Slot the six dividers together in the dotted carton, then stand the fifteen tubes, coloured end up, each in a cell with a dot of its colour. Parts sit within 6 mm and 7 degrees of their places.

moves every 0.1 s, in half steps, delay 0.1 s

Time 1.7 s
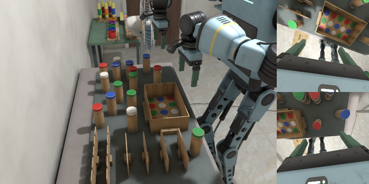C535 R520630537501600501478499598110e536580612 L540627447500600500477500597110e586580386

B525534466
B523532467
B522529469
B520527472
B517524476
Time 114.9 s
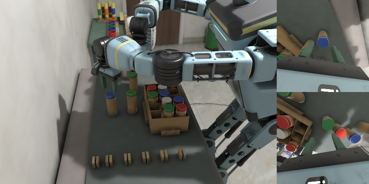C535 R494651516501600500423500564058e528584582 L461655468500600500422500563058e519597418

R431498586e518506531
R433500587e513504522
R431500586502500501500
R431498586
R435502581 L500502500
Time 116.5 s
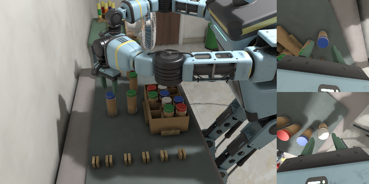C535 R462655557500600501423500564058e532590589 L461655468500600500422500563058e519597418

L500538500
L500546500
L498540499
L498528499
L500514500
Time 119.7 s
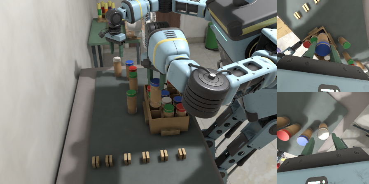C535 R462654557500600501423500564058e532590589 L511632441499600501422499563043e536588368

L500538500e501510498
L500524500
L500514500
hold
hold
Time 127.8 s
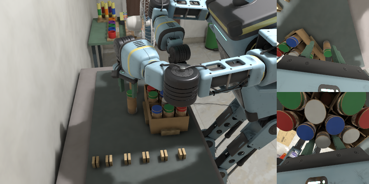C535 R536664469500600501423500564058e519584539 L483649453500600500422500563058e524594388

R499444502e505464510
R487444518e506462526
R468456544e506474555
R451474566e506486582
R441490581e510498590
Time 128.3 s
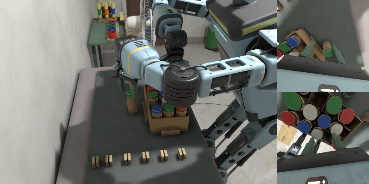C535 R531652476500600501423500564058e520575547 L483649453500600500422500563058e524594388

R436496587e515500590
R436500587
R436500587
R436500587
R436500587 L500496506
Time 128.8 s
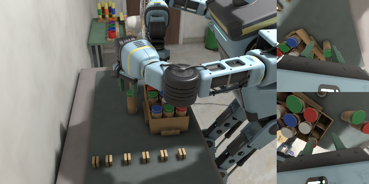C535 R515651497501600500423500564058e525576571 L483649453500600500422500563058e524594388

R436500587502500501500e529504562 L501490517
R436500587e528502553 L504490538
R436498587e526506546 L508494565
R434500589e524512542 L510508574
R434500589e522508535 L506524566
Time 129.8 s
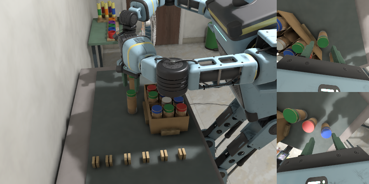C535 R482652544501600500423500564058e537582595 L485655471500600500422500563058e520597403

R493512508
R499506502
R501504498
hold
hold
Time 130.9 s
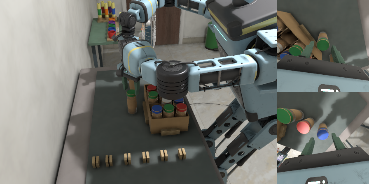C535 R481655546500600501423500564058e537584595 L485660471500600500422500563058e521600403

L500530500
L500516500
hold
hold
hold
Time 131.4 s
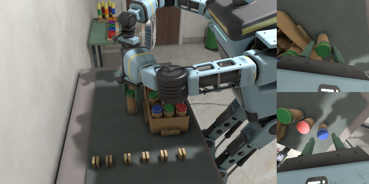C535 R481655546500600501423500564058e537584595 L485667471500600500422500563058e521604403

L500500500500500500481
hold
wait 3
L500500500500500500495
L500490500
L500476500
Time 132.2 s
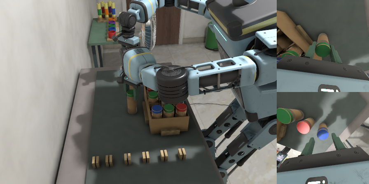C535 R481655546500600501423500564058e537584595 L485667471500600500422500563043e521604403

L502452501
L503426500
L507406501
L516400503
L530402508
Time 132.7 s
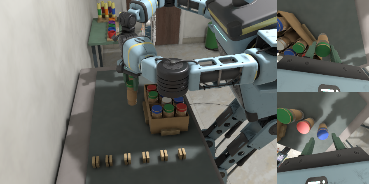C535 R481655546500600501423500564058e537584595 L485651471500600500422500563043e520596402

L546410511
L563426512
L581446517
L592466519e504474495
L599484520
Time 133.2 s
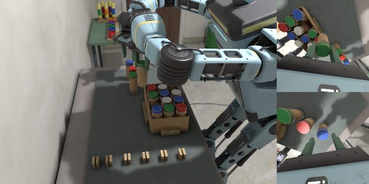C535 R481655546500600501423500564058e537584595 L497630474500600500422499563043e521585401

L601496521500500497500
L602502522
L594508520
L578518517
L552536513
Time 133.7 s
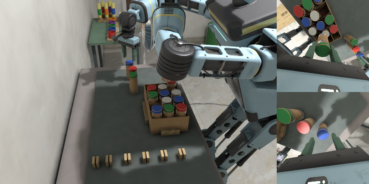C535 R481655546500600501423500564058e537584595 L527627479500600500422500563043e521582403

L523556507
L504558501
L500548500
L500530500
L500518500
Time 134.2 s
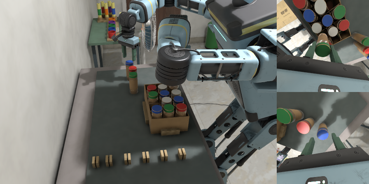C535 R480655546500600501423500564058e537584595 L534640481501600500422500563043e520589405

hold
L500502500
L500500500
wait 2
R498510499 L500510500
R498524499 L497522500e500504500
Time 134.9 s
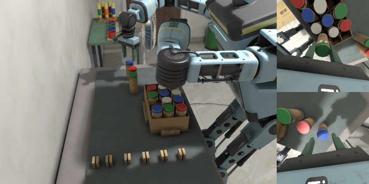C535 R481655546500600501423500564058e537584595 L534642481501600501422500563043e520590405

R498538499 L497530500
R500546500e494514495 L497536500
R500540500 L500550500
R500528500 L500560500
R500514500 L500562500
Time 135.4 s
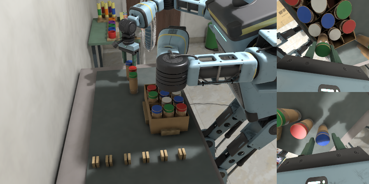C535 R480664546501600501423500564058e536587594 L534652481501600500422500563043e520595405

L500558500
L500542500
L500528500
R500500500 L500514500
hold
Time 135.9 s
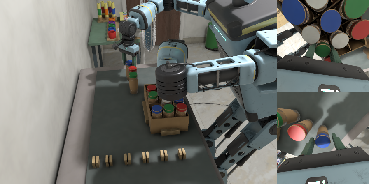C535 R480666546500600501423500564058e535588594 L534665481501600500423500563043e520602405

hold
R500500500500500500481 L500502500500500500515
hold
hold
hold
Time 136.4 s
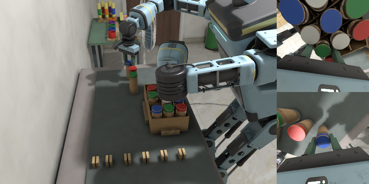C535 R480666546500600501423500564044e535588594 L534666481501600500423500563058e520603405

R500492500 L500490500
R500476500500500500495 L500476500
R500448500 L500452497
R500418500 L501426490
R501400498e512454505 L498414472
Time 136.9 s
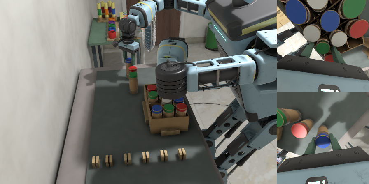C535 R480662546500600501423500564043e536586595 L534662481501600501423500563058e520600405

R501394498e510446498 L497422445
R509400489 L494440421
R521412473 L493456407
R539442452 L494474400
R556468429 L491484397499498502500e551490398
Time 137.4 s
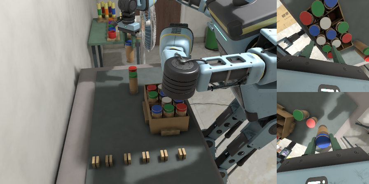C535 R482634543500600501423500564043e539574595 L533642464501600501422500563058e525590387

R566490417 L492492396e561494399
R569498414 L492496396e569502401
R567500416 L491498394e578506406
R567502416 L491500394498500499500
R569500414e479476450 L492504396
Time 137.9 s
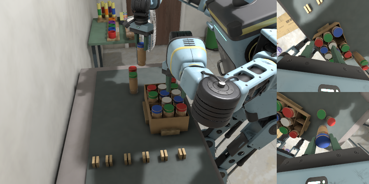C535 R498629523500600501423499564043e536569588 L530639438500600501422499562058e542589359

R569500414e479476448 L492510396
R565502419e477484444 L493516404
R560508425e479486442 L492526417
R545522444e481498452 L494532439
R523538470e485510471 L496530468
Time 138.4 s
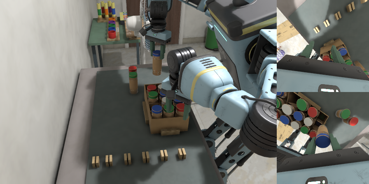C535 R517630498500600501423499564043e530563573 L528643408501600500422500563058e566593342

R509548489e488518487 L499526489
R501542498 L498516499
R500530500
R500522500 L502504501
R500508500
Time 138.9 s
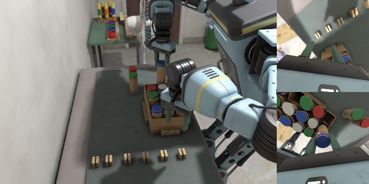C535 R521641494500600501423500564043e526567568 L527649404500600500422500563058e570594340

R499502502 L500500500
hold
hold
R500500500
R500506500
R498514499
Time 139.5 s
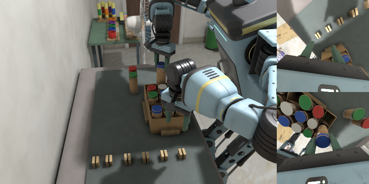C535 R521642494500600501423499564043e526568568 L527649404500600500422500562058e570594340

R497524500
R499534502
R500544500
R500554500
R500560500e491526489
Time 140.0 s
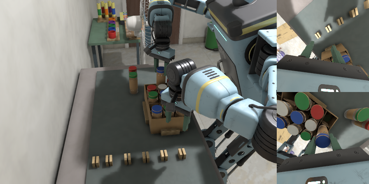C535 R520650494500600501423499564043e524573567 L527649404500600500422500562058e570594340

R500560500
R500548500
R500534500
R500518500
R500508500
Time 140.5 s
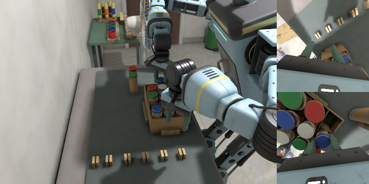C535 R520663494500600501423499564043e522580565 L527649404500600500422500562058e570594340

hold
hold
R500500500500500500515
hold
hold
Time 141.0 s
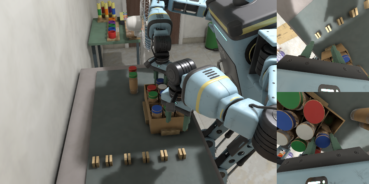C535 R520665494500600501423499564051e522581565 L527649404500600500422500562058e570594340

hold
R500496500
R500486500
R500472500
R500454500
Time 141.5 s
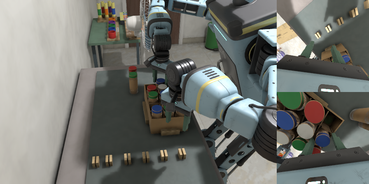C535 R520663494500600501423499564058e522580565 L527649404500600500422500562058e570594340

R496444502
R475452513e511472518
R452466525e512482526
R432482536e511498533
R417492544e509506529
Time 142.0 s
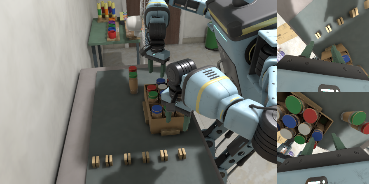C535 R513651498500600501423499564058e525574569 L527649404500600500422500562058e570595340

R411500548e506512524
R413502546e503514515
R424506540
R437508533
R456512523
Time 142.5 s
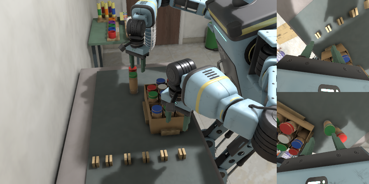C535 R491651510501600501423500564058e526577575 L527649404500600500422500562058e570595340

R475516513
R490514505
R497510500
hold
hold
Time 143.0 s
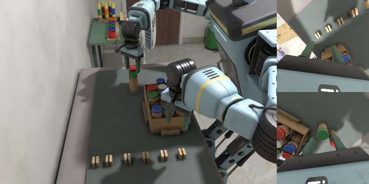C535 R486655513500600501423500564058e526580575 L527649404500600500422500562058e570595340

hold
R500510500
R502524501
R502540501
R500546500e495518493
R500542500
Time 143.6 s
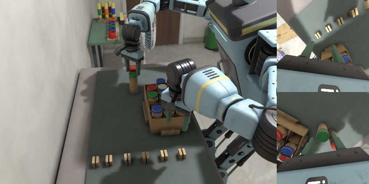C535 R486660513500600501423500564058e525583575 L527649404500600500422500562058e570595340

R498528499
R501516498
R500504500
R500500500
hold
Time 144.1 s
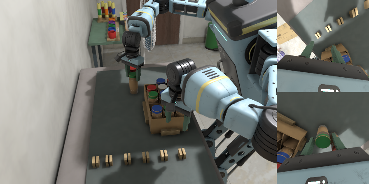C535 R486667513500600501423500564058e524586574 L527649404500600500422500562058e570594340

R500500500500500500481
R500500500
hold
hold
R500496500
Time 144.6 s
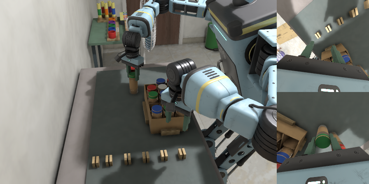C535 R486667513500600501423500564043e524586574 L527649404500600500422500562058e570594340

R500484500500500500495
R500466500
R500438500
R503412500e510452506
R507400495e511444502
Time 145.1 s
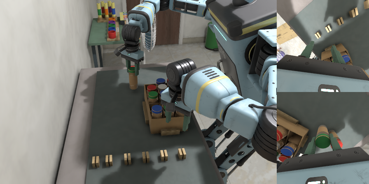C535 R486656513500600501423499564043e525582575 L527649404500600500422500562058e570594340

R512398489e511450499
R521402481e511454496
R532408472e509452489
R551434457e507460482
R565464443e502466473
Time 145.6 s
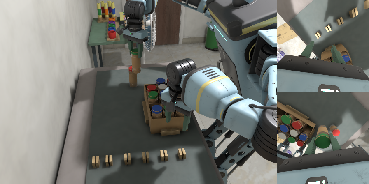C535 R491632509500600501423499564043e529568575 L527649404500600500422500562058e570595340

R569494438
R564516441
R544544461
R521562479498500499500
R507558492
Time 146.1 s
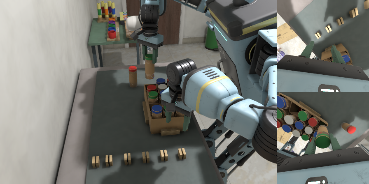C535 R507632494500600501423499564043e527564567 L527649404500600500422500562058e570594340

R501542498
R500524500e497506495
R500512500
hold
hold
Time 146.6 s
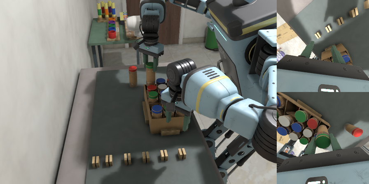C535 R508642493500600501423500564043e525569565 L527649404500600500422500562058e570594340

R499500502
hold
R500502500
R500510500
R498520499
R498528499
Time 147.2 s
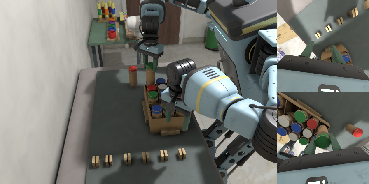C535 R508643493500600501423500564043e525570565 L527649404500600500422500562058e570594340

R500536500
R500550500
R500560500
R500562500e491530489
R500556500e492526491
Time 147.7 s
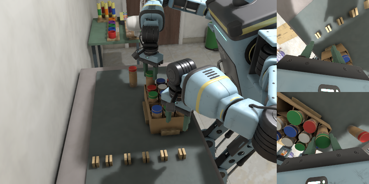C535 R507655493500600501423500564043e523576564 L527649404500600500422500562058e570594340

R500540500e495518493
R500526500
R498512499
hold
hold
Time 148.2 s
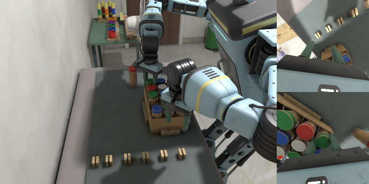C535 R507665493500600501423500564043e521581562 L527649404500600500422500562058e570594340

hold
R502500501500500500515
hold
hold
hold
R500492500
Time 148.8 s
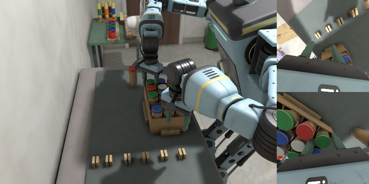C535 R508665493500600501423500564058e521581563 L527649404500600500422500562058e570594340

R500478500
R497454503
R493430508
R483424525
R468438552e522468545
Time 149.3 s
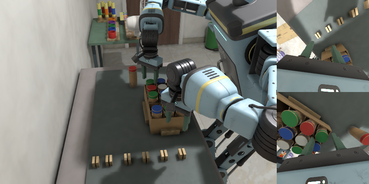C535 R507655494500600501423500564058e523576565 L527649404500600500422500562058e570594340

R454460571e524482555
R447478583e524496558
R444492586
R444506586
R449518578
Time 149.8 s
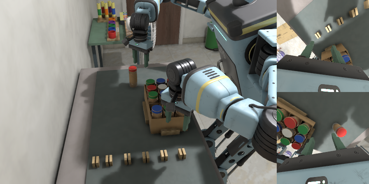C535 R495645513501600500423500564058e529573579 L527649404500600500422500562058e570594340

R457528566
R471532546
R485532524e500512506
R493526508e498504499
R499516502
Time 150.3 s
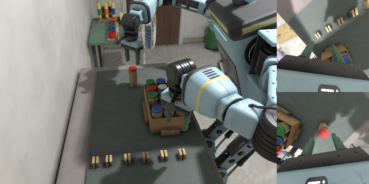C535 R485653528501600500423500564058e532579586 L527649404500600500422500562058e570595340

R500506500
R501504498
hold
hold
hold
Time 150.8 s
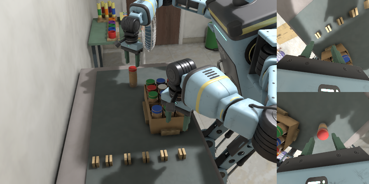C535 R485655528501600501423500564058e531579586 L527649404500600500422500562058e570594340

R500510500
R500524500
R500538500
R500546500
R500540500
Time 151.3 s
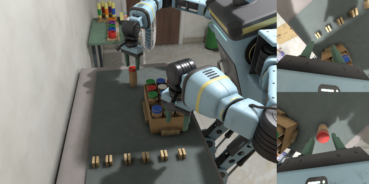C535 R485660528501600501423500564058e531582586 L527649404500600500422500562058e570594340

R500528500
R500514500
hold
hold
R500500500500500500481
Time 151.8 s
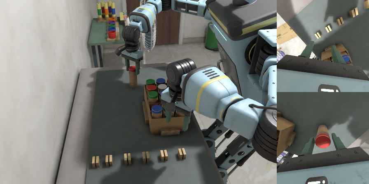C535 R485666528501600501423500564058e530585585 L527649404500600500422500562058e570594340

hold
hold
hold
R500498500
R500484500500500500495
R500464500
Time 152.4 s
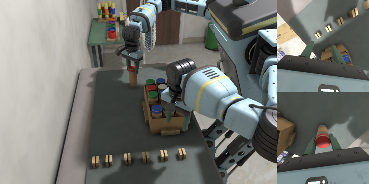C535 R485666529501600501423500564043e530585585 L527649404500600500422500562058e570594340

R501436498e507464504
R502412494e508450499
R507402482
R512402468
R519414450
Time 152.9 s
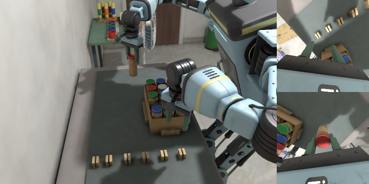C535 R486647527500600501423500564043e532576586 L527649404500600500422500562058e570595340

R525426432e490458460
R531444418e488460447
R533458410e484468439
R534476405e479482432
R534484402e480484425
